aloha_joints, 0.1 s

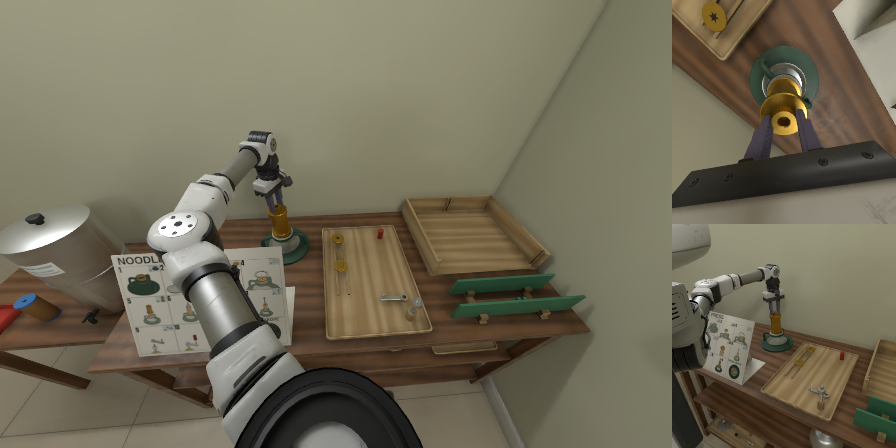R joints -44 96 92 60 85 91 103, 880 160 214, 1 1 -100, -87 48 0, 32. Torso joints 667. Base. Camera 252 -6 704, 73 -5 -68, -7 -100 0
[-0.766, 1.672, 1.597, 1.043, 1.478, 1.593, 1.800, 0.29, 0.667, 0.000, 0.000, 0.000]

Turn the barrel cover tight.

[-0.762, 1.663, 1.591, 1.035, 1.486, 1.600, 2.292, 0.22, 0.667, 0.000, 0.000, 0.000]
